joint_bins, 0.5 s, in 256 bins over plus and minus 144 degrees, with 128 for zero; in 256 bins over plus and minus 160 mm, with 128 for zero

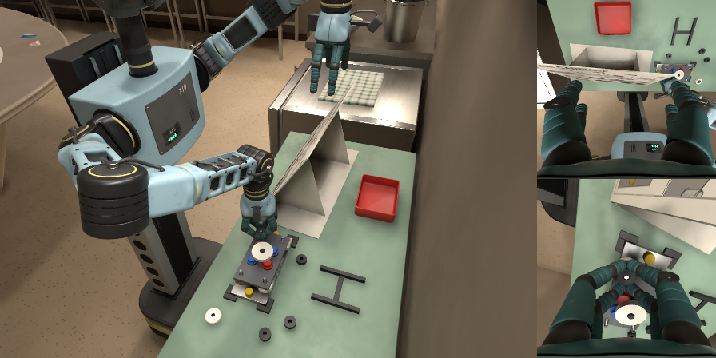R joints 113 37 -121 120 97 -67 56, 386 -115 61, 0 0 -100, 94 35 0, 0, tips 19 -7 131, 19 8 132, -19 6 132, -19 -8 132. L joints 126 14 -91 57 -63 115 -41, 491 88 402, 0 0 -100, 0 -100 0, 112, tips 19 66 131, 19 -66 131, -19 -66 131, -19 66 131. Torso joints 655. Base. Camera 637 -611 729, -30 68 -67, 93 37 -5

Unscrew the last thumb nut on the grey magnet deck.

126 128 130 128 127 126 75 0 128 135 123 128 115 119 128 114 119 128 141 119 128 128 128 128 128 128 128 255 128 128 128 128 128 128 128 128 128 128 128 128 127 128 128 128
